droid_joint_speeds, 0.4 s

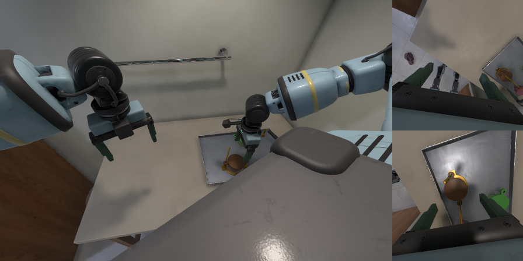R joints -23 111 9 124 87 -55 -19, 335 -407 921, 1 0 -100, 89 -45 0, 100. L joints 111 8 -85 90 -84 96 -97, 431 -32 1092, 0 0 -100, 0 -100 0, 110. Torso joints 485. Base. Camera 124 -44 1409, 59 -38 -71, -54 -84 0

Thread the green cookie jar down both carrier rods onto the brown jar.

[0.50, -0.13, -0.10, -0.38, 0.41, -0.40, -0.26, 0.09, 0.00, 0.00, 0.00, 0.00, 0.00, 0.00, 0.00, 0.00, 0.000, 0.000, 0.000, 0.000]
